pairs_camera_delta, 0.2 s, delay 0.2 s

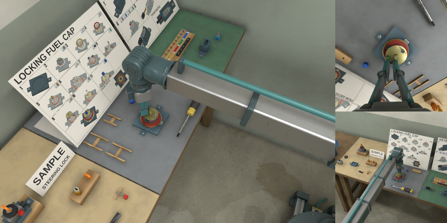R -84 -6 951, -1 58 81, 32 77 -55, 8. Base. Camera 828, 1 -58 -81

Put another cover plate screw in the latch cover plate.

rotation rx=+0.1 ry=+0.0 rz=+0.0 grip=+15
